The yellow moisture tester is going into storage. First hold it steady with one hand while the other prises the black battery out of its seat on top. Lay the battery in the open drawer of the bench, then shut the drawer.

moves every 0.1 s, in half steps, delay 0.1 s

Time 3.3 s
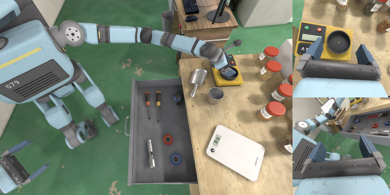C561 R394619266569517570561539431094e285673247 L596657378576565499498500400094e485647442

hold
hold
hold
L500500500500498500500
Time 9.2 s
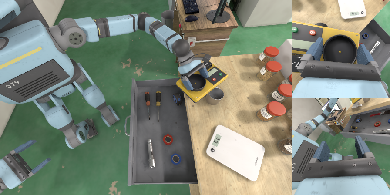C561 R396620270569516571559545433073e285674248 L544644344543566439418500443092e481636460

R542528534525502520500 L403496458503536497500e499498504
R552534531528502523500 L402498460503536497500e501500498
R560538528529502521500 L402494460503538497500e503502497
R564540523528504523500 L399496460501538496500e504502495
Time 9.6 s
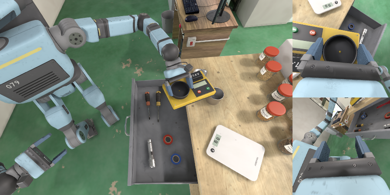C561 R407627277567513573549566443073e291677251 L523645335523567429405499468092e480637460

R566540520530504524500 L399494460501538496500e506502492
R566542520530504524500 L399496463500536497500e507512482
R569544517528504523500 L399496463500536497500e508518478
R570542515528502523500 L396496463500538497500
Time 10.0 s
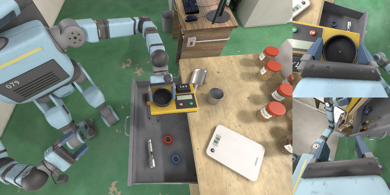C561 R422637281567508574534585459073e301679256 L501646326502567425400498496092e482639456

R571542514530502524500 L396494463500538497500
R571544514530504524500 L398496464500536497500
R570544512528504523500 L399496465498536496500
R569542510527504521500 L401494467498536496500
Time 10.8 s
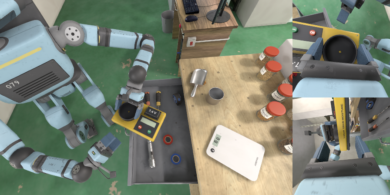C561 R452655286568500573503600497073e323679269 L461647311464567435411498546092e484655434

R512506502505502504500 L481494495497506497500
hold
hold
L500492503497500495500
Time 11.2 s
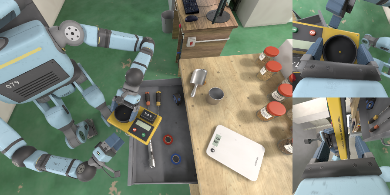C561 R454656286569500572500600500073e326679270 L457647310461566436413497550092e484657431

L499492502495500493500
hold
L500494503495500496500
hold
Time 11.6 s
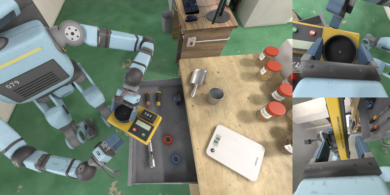C561 R454656286569500572500600500073e326679270 L457647310462566435413499550092e484657431

hold
hold
L499492502497500495500
hold
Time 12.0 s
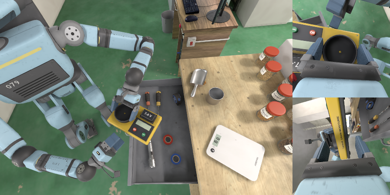C561 R454656286569500572500600500073e326679270 L457647310462565435413499550092e484657431

R497496500
hold
hold
hold
R507498511
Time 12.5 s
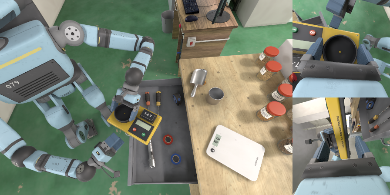C561 R454656286569500572500600500073e326679270 L457647310462565434413500550092e484657431

R518500522
R526500531
R529500534
R526498531
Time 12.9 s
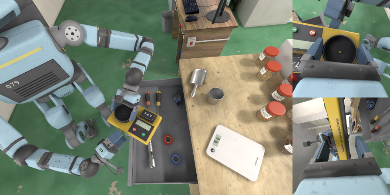C561 R458656290569500572500600500073e329678272 L457647310462565434413500550092e484657431

R521498525499502502500
R516500518
R512500514
R505498509
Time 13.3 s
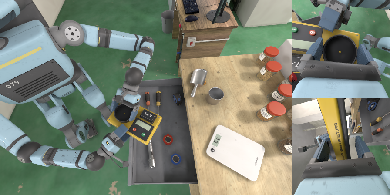C561 R463656296569500572500600500073e333676275 L457647310462565434413500550092e484657431

hold
R499498502
R500498500500500500460e504504508
R499498502500500500460e504504508
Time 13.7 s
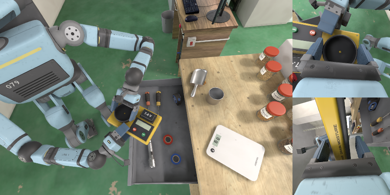C561 R464656297570500572500600500073e334676276 L457647310462565434413500550092e484657432

R499498502500500500460e500500503
R497500500498500499460
R497500500498500499490
R499500502500500500490
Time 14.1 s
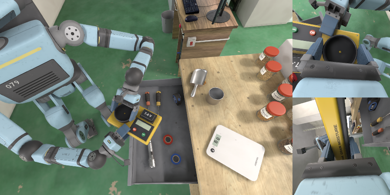C561 R464656297569500572500600500042e334677277 L457647310462565434413500550092e484657432

R499498502500500500490
hold
hold
hold
hold
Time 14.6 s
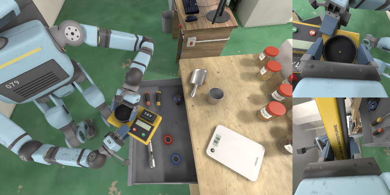C561 R464656297570500572500600500042e334677277 L457647310462565434413500550092e484657432

L500498500500500500510
hold
L500492503
R499486502 L501482506
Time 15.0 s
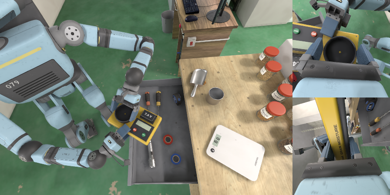C561 R464658297570503572497600498042e334676276 L458647310462565434413499550094e484657431

L505468509
L511456512
L531460509501500498491
L558474501
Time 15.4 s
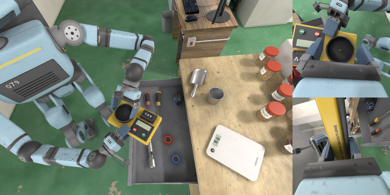C561 R464657297570503572498600498042e334676276 L459640311462565434413500550094e485654431

L578488496
L582498494501500498500
L575500493
L563500495501500498500
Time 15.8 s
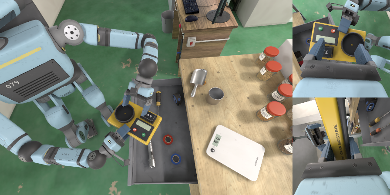C561 R464657297569503572498600498042e334676276 L475637311462566435413500550085e487651430

L548500495
L532500498501500498500
L518498499
L507498501
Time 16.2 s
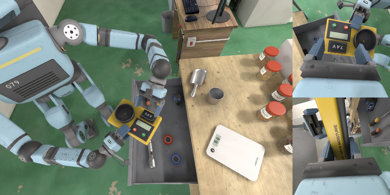C561 R464657297569503572498600498042e334676276 L486637310463567436414500550085e488650428

hold
hold
hold
hold
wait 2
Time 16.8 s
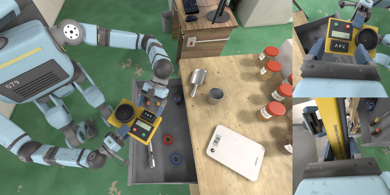C561 R464657297570503572498600498042e334676276 L488637310463567436414500550085e488650428

L497498500
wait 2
L493508492e496514492
L488520486499500502500
L488528483497500503500
L490530487
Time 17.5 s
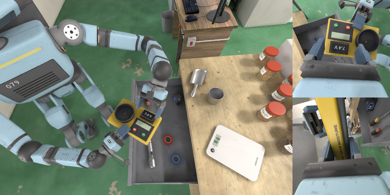C561 R464657297569503572498600498042e334676276 L486639308463567436414500550085e487652426

L492526491
L495520496
L498512499
hold
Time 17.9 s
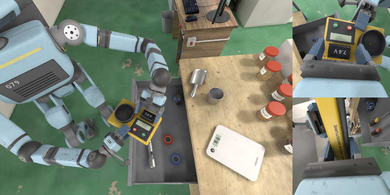C561 R464657297569503572498600498042e334676276 L485646305462566435414500550085e486655426

hold
L497496500498500499460
L497498500498500499460
L499498502500500500460
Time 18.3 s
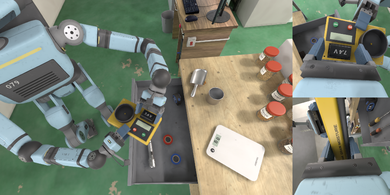C561 R464657297570503572498600498042e334676276 L485646305462566435414500550085e486656426

L499498502500500500460
L499496502500500500490
L499488502500500500490
L499478502500500500490
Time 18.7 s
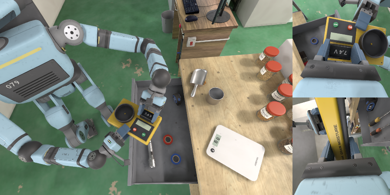C561 R464657297569503572498600498042e334676276 L485646305462566435414500550059e486656426

L499472502
L499468502
L500466503
L500468503
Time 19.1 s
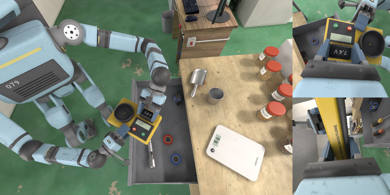C561 R464656297570499572502600500042e334677277 L485642305462566435414500550059e487654424

L499472502
R499490502 L497474503
L497484503
hold
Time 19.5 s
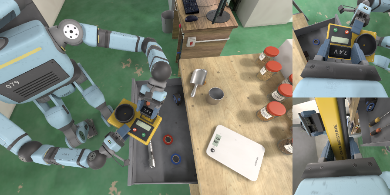C561 R464657297569503572498600498042e334676276 L485635306462566435413500550059e488652423

hold
L498498499
L502498501
L515498504500496500500
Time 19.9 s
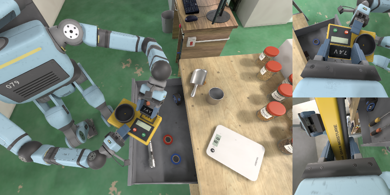C561 R464657297570503572498600498042e334676276 L485635306462566435414500550059e488652423

L532498508500492500500
L553502514500486500500
L570508518500480500500
L582522525500472500500
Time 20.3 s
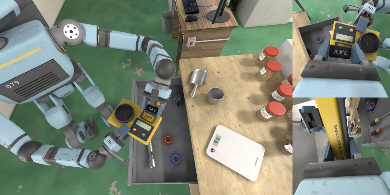C561 R464657297569503572498600498042e334676276 L492635307466566433411500545059e488650425

L587538529501466498500
L578558534501464498500e487500551
L565576537500462500500
L547588538501464498500
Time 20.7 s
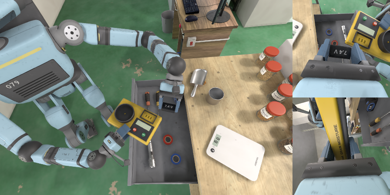C561 R464657297569503572498600498042e334676276 L511644313483566427402499522059e487649435

L531596535501466498500
L518598532500468500500
L508602532500470500500
L502602532503472500500e474516538
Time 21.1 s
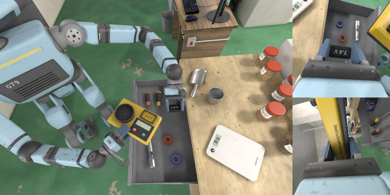C561 R464657297569503572498600498042e334676276 L519665321503566425400499496059e482650448

L501602531503472500500
L501604531500472500500
L501602531500472500500
L500596526501472498500
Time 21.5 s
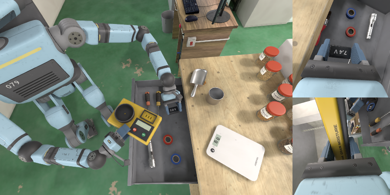C561 R464657297569503572498600498042e334676276 L520689328519567428403500474059e476655455

L501590521501476498500
L500574513502482501500
L501556506500486500500
L500542503500490500500
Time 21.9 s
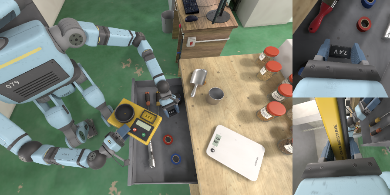C561 R464657297570503572498600498042e334676276 L520709332531567433409500457059e468667455

L499530502
L499520502501498498500
L498516499
L498510499
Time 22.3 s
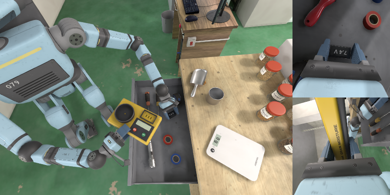C561 R464657297569503572498600498042e334676276 L520717333535567435412500453059e464673454

L499504502500500500514
L499500502
hold
hold
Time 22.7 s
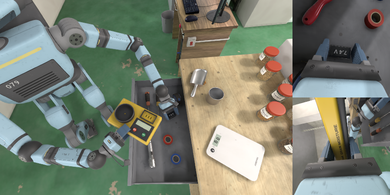C561 R464657297570503572498600498042e334676276 L520718333535568435412500453073e463674453

hold
hold
L499482502
L499464502
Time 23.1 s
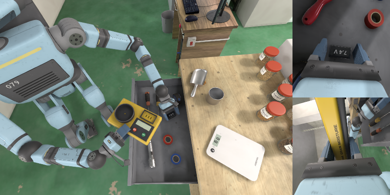C561 R464657297570503572498600498042e334676276 L520718333535568435412500453073e463674453

L498446499500504500500
L500430497500508500521
L498414490499514502500
L497402482497520500500
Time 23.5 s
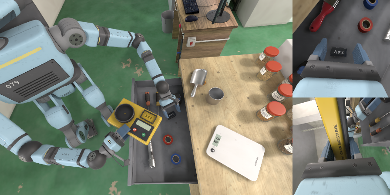C561 R464657297570503572498600498042e334676276 L520705332532568434410500457082e467668455

L497396475497524500500
L497396472500524500500
L497396472498522499500
L497396472497522500500
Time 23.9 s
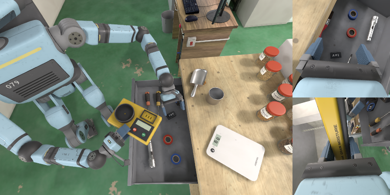C561 R464657297569503572498600498042e334676276 L520683326520567428404500473094e476655454

L496398473497524500500
L494398472497524500500
L484398472499526502500
L472400475500528500500
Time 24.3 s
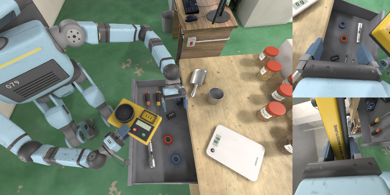C561 R464657297570503572498600498042e334676276 L519660320506566425400499491094e482649449

L452406480497530500500
L434416483497532500500
L418432490497532500500
L406448496497532500500
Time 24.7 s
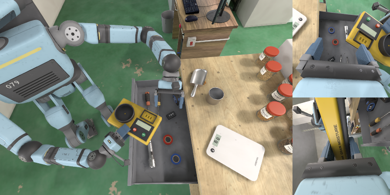C561 R464657297569503572498600498042e334676276 L507641316488565425401499515094e486646441

L398466503497530500500e499508494
L393482506497528500500
L393496509497526500500
L396502511497522500500
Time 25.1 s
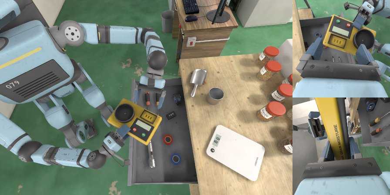C561 R464657297569503572498600498042e334676276 L484634316472564428407499536094e486647440

L409504511499518502500
L426504510499516502500
L445504507500512500500
L465502505500508500500
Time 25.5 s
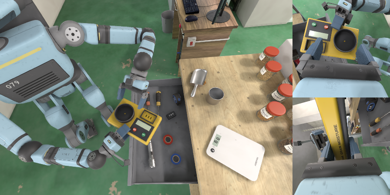C561 R464657297569503572498600498042e334676276 L466635318462563432412500548094e485648441

L482500503
L492500501
hold
L497498500
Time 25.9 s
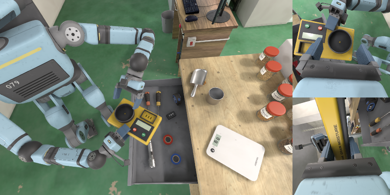C561 R464657297569503572498600498042e334676276 L463636319461563433414500550094e485649440

hold
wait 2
L495510496
L490524490
L488534483
